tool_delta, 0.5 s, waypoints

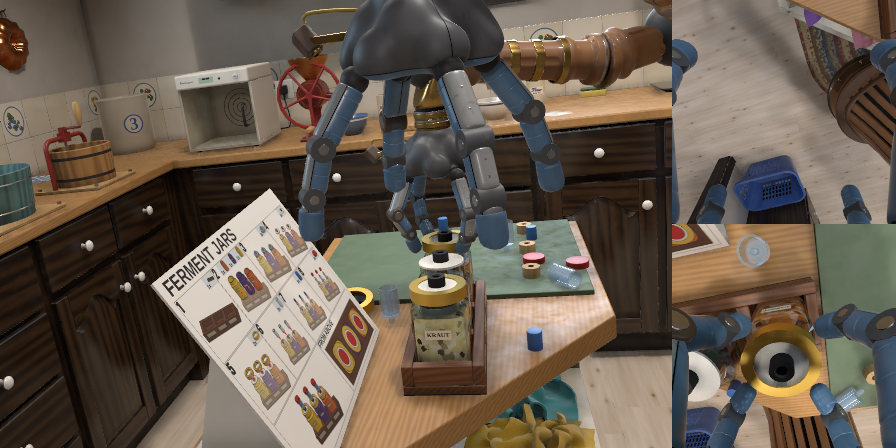R 133 344 1092, 0 100 0, 93 0 38, 89, tips 0 -54 179, 52 -1 179, -1 54 179, -55 -1 179. L 66 146 576, 0 100 0, -24 0 97, 195, tips 0 110 179, 110 0 179, 0 -110 179, -110 0 179. Base. Camera 491, -4 26 96, 99 14 0

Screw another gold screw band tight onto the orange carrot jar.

R499502482499500491504t500498500i504501500m500502500r499501500 L500500500500500500500
